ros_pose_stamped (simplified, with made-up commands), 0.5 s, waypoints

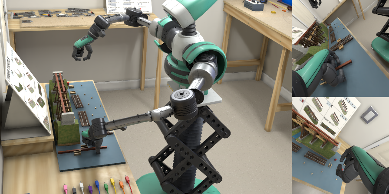R 504 -228 201, 0 1 -100, 100 -1 0, 1, tips 18 35 107, 19 59 108, 6 44 74, -10 41 66, -22 39 60. L 525 279 8, -1 -11 -99, -6 99 -11, 10, tips 17 -29 106, 18 -65 108, 6 -43 74, -10 -40 66, -22 -39 60. Base. Camera 777 1657 981, -28 -84 -46, -96 29 6
right_pose: {position: {x: 0.5044, y: -0.2282, z: 0.2013}, orientation: {x: -0.711, y: -0.703, z: -0.004, w: 0.001}}
right_gripper: {position: 0.0011}
right_thumb: {thumb_x: 0.0177, thumb_y: 0.0353, thumb_z: 0.1067}
right_index: {index_x: 0.0185, index_y: 0.0590, index_z: 0.1077}
right_middle: {middle_x: 0.0063, middle_y: 0.0438, middle_z: 0.0738}
right_ring: {ring_x: -0.0097, ring_y: 0.0405, ring_z: 0.0657}
right_little: {little_x: -0.0217, little_y: 0.0391, little_z: 0.0598}
left_pose: {position: {x: 0.5254, y: 0.2791, z: 0.0085}, orientation: {x: 0.030, y: -0.998, z: 0.054, w: 0.008}}
left_gripper: {position: 0.0104}
left_thumb: {thumb_x: 0.0170, thumb_y: -0.0288, thumb_z: 0.1058}
left_index: {index_x: 0.0178, index_y: -0.0648, index_z: 0.1075}
left_middle: {middle_x: 0.0062, middle_y: -0.0435, middle_z: 0.0741}
left_ring: {ring_x: -0.0098, ring_y: -0.0404, ring_z: 0.0662}
left_little: {little_x: -0.0217, little_y: -0.0392, little_z: 0.0597}
base: {forward: 0.0000, left: 0.0000, turn_left: 0.000}

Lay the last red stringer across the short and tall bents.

right_gripper: {position: 0.0008}
right_thumb: {thumb_x: 0.0176, thumb_y: 0.0347, thumb_z: 0.1066}
right_index: {index_x: 0.0185, index_y: 0.0586, index_z: 0.1076}
right_middle: {middle_x: 0.0062, middle_y: 0.0439, middle_z: 0.0739}
right_ring: {ring_x: -0.0098, ring_y: 0.0409, ring_z: 0.0651}
right_little: {little_x: -0.0211, little_y: 0.0391, little_z: 0.0593}
left_pose: {position: {x: 0.5256, y: 0.2790, z: 0.0063}, orientation: {x: 0.030, y: -0.998, z: 0.054, w: 0.007}}
left_gripper: {position: 0.0042}
left_thumb: {thumb_x: 0.0170, thumb_y: -0.0328, thumb_z: 0.1058}
left_index: {index_x: 0.0178, index_y: -0.0598, index_z: 0.1075}
left_middle: {middle_x: 0.0062, middle_y: -0.0435, middle_z: 0.0742}
left_ring: {ring_x: -0.0098, ring_y: -0.0406, ring_z: 0.0661}
left_little: {little_x: -0.0215, little_y: -0.0392, little_z: 0.0597}
base: {forward: 0.0000, left: -0.0001, turn_left: 0.000}
